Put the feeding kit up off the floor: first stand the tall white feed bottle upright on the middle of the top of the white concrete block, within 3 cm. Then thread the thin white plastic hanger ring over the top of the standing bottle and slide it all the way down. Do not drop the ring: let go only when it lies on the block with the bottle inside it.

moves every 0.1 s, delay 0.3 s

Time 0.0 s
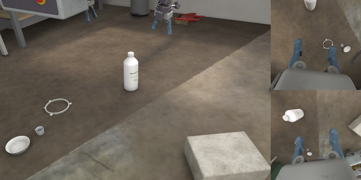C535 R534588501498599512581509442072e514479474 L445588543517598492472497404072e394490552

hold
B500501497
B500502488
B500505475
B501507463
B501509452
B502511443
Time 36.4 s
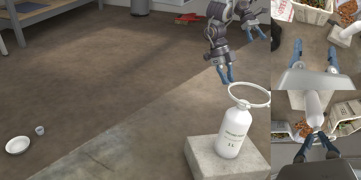C535 R587602413532583454583500556011e576495448 L651596497530562428408500461072e664516570

R499536500
R499544500
R499550501
R499552501
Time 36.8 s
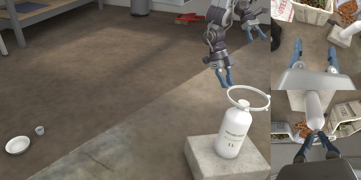C535 R586607412531583454583500556011e578500446 L651596497530562428408500461072e664516570

R499553501
R499553501
R499553501
R500553501
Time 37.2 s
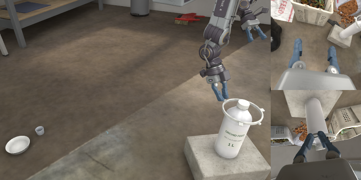C535 R586623412532583454583500556011e580516441 L651596497530562428408500461072e664516570

R499554501
R499554501
R499553501
R500550500
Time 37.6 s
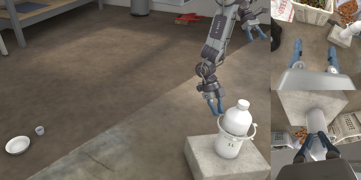C535 R586641412532583454583500556011e580534440 L651596497530562428408500461072e664516570

R500544501
R500536501
R500526501
R500517500
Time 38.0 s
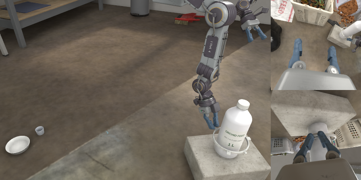C535 R586660412531583454583500556011e576553443 L651596497530562428408500461072e664516570

R500509500
hold
hold
hold
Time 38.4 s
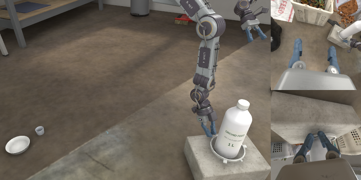C535 R586671413531583454583500556011e572563447 L651596497530562428408500461072e664516570

hold
R499501500
R499502499
R498503499
R499504499
hold
